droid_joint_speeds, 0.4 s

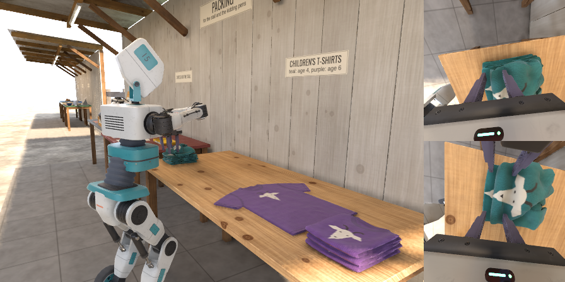R joints 98 -2 -97 84 -88 80 17, 435 98 95, 13 5 -99, 93 -36 11, 48. L joints 109 48 -114 101 -77 71 118, 484 217 95, 7 -12 -99, 93 -35 10, 48. Torso joints 294. Base. Camera -894 -1310 506, 77 62 -18, 63 -78 0

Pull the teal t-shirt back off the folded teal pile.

[-0.02, 0.00, -0.02, 0.01, -0.02, -0.02, 0.01, 0.63, -0.02, 0.00, -0.01, 0.00, -0.01, -0.02, 0.00, 0.63, 0.000, 0.000, 0.000, 0.000]
